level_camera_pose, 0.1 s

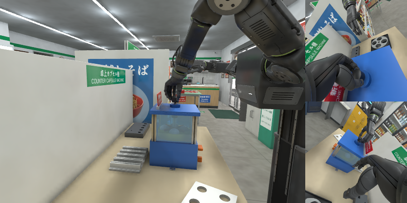R 155 90 1006, -1 100 0, -41 -1 -91, 70, tips 13 -2 104, 20 80 105, 5 80 105, -9 34 56, -18 33 50. L 108 96 761, 2 100 1, 36 1 -93, 23, tips 12 -21 104, 18 -57 106, 3 -57 105, -11 -50 102, -23 -52 91. Base. Camera 1142, 0 14 99, 100 -1 0
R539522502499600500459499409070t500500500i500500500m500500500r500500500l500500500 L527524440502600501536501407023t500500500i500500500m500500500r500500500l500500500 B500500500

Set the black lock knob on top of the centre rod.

Rr500500499 L527525440502600501536501407009t502480494i499512497m501508497
